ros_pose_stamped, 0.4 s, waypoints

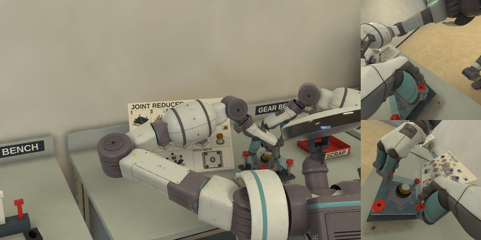R 655 -40 126, 0 2 -100, 16 99 2, 16, tips 21 41 153, 35 76 154, 8 78 154. L 508 44 126, 0 -2 -100, 9 100 -2, 16, tips 23 -39 152, 34 -76 155, 9 -75 153. Base. Camera -974 568 959, 91 -13 -39, -13 -99 2
right_pose: {position: {x: 0.6554, y: -0.0399, z: 0.1260}, orientation: {x: -0.082, y: -0.997, z: -0.009, w: 0.001}}
right_gripper: {position: 0.0157}
right_thumb: {thumb_x: 0.0207, thumb_y: 0.0408, thumb_z: 0.1525}
right_index: {index_x: 0.0345, index_y: 0.0761, index_z: 0.1545}
right_middle: {middle_x: 0.0080, middle_y: 0.0776, middle_z: 0.1539}
left_pose: {position: {x: 0.5078, y: 0.0442, z: 0.1260}, orientation: {x: -0.043, y: -0.999, z: 0.012, w: 0.000}}
left_gripper: {position: 0.0164}
left_thumb: {thumb_x: 0.0235, thumb_y: -0.0388, thumb_z: 0.1525}
left_index: {index_x: 0.0340, index_y: -0.0760, index_z: 0.1545}
left_middle: {middle_x: 0.0087, middle_y: -0.0752, middle_z: 0.1533}
base: {forward: 0.0000, left: 0.0000, turn_left: 0.000}

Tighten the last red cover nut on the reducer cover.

right_pose: {position: {x: 0.6557, y: -0.0394, z: 0.1260}, orientation: {x: -0.187, y: -0.982, z: -0.010, w: -0.003}}
right_gripper: {position: 0.0007}
right_thumb: {thumb_x: 0.0239, thumb_y: 0.0739, thumb_z: 0.1386}
right_index: {index_x: 0.0311, index_y: 0.0592, index_z: 0.1484}
right_middle: {middle_x: 0.0078, middle_y: 0.0621, middle_z: 0.1470}
left_pose: {position: {x: 0.5075, y: 0.0429, z: 0.1260}, orientation: {x: -0.145, y: -0.989, z: 0.014, w: 0.000}}
left_gripper: {position: 0.0000}
left_thumb: {thumb_x: 0.0242, thumb_y: -0.0721, thumb_z: 0.1394}
left_index: {index_x: 0.0311, index_y: -0.0574, index_z: 0.1476}
left_middle: {middle_x: 0.0080, middle_y: -0.0614, middle_z: 0.1467}
